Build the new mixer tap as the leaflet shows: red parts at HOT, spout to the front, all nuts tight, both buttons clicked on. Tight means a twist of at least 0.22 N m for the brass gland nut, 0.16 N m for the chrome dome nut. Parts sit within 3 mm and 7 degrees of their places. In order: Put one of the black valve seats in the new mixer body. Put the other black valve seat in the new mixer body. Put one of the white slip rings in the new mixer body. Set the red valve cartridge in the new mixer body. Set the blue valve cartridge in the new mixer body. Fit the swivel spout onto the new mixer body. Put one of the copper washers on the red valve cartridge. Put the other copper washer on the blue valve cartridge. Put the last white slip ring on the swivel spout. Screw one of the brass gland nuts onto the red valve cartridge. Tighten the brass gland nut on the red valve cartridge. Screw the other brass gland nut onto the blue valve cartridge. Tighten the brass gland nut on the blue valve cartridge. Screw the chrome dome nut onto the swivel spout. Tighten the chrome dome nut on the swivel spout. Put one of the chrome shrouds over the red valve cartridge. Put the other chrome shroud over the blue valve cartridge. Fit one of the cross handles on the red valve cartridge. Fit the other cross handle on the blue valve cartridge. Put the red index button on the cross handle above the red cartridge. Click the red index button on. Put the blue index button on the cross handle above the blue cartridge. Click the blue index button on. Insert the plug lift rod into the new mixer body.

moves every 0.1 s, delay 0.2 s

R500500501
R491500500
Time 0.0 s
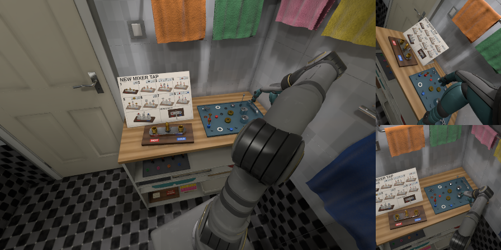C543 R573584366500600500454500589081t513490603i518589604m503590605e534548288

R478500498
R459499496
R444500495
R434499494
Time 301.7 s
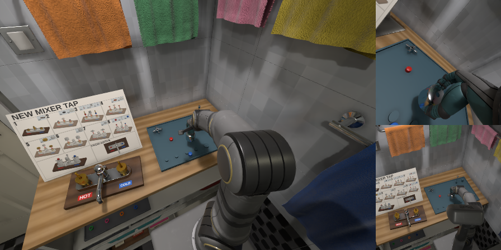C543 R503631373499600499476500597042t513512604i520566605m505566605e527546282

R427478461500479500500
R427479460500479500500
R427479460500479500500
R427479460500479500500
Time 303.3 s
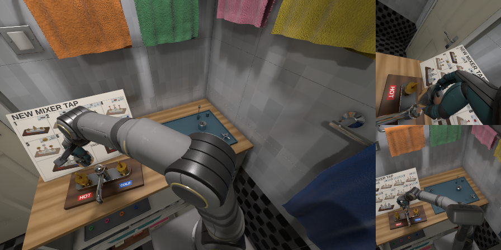C543 R411604322501600500408501540042t513512604i520566605m505566605e508548280

R479510499
R490509503
R497506504
hold
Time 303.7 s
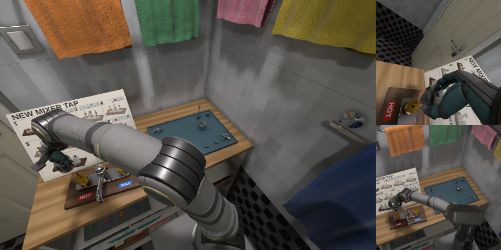C543 R399606318501600500405501532042t513512604i520566605m505566605e497552282

hold
hold
hold
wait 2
R502498501
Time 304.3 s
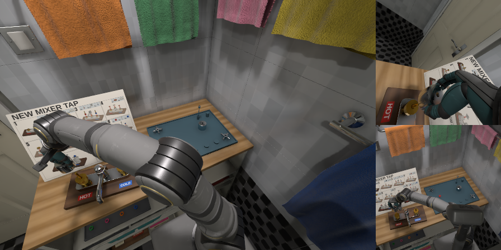C543 R399607319500600499405500532042t513512604i520566605m505566605e496553282

hold
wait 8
R501508501
R501518501501500500500
R501527501
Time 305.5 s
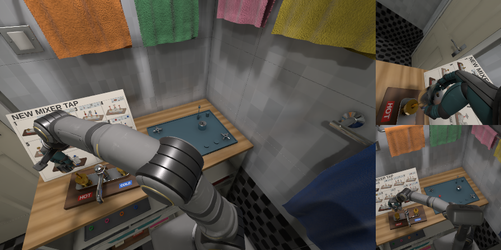C543 R399607319500600499405500532042t513512604i520566605m505566605e496553282

R501531501
R501533501
R501534502
R501534502
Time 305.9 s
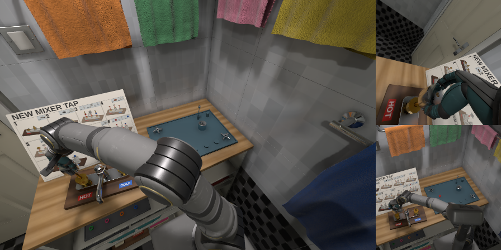C543 R399615319500600500405500532042t513512604i520566605m505566605e495553282

R501534501
R501533501
R501532501
R501527501e491505499
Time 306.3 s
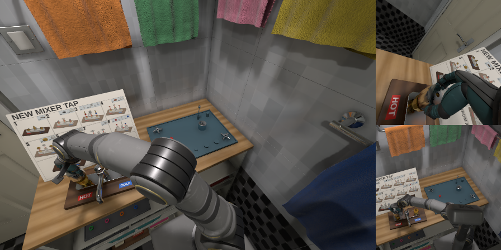C543 R399625319500600500405500532042t513512604i520566605m505566605e493554283

R501520500e493504498
R501511500e495502498
R501505501e499501500
R501501501
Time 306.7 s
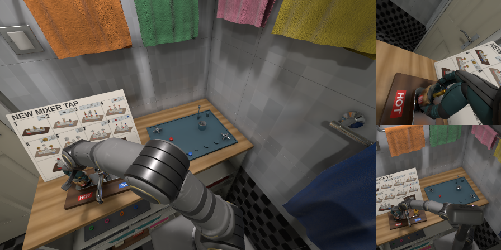C543 R399634319500600500405500532042t513512604i520566605m505566605e490556283

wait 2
Rt501513498i499493499m500493498
R501498501t500504500i500498500m500498500
R501497501t500499500i500501500m500501500
R501493501t500499500
